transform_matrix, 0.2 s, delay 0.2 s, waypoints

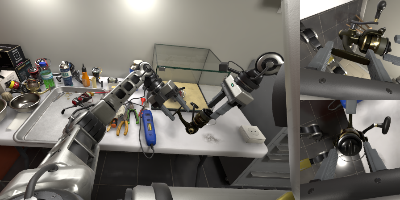R 443 -117 244, 4 43 -90, 99 -13 -1, 50. L 476 -12 189, -37 -72 -59, -13 -59 80, 63. Camera 36 144 579, 79 -7 -61, -1 -100 10
right matrix: 0.119 0.992 0.044 0.443 0.896 -0.127 0.426 -0.117 0.428 -0.012 -0.904 0.244; gripper: 0.050
left matrix: 0.920 -0.127 -0.372 0.476 -0.372 -0.588 -0.718 -0.012 -0.128 0.799 -0.588 0.189; gripper: 0.063

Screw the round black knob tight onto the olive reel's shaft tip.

right matrix: -0.665 0.745 0.045 0.445 0.687 0.588 0.427 -0.118 0.292 0.315 -0.903 0.244
left matrix: 0.923 -0.135 -0.361 0.476 -0.369 -0.580 -0.726 -0.013 -0.112 0.803 -0.585 0.189; gripper: 0.053
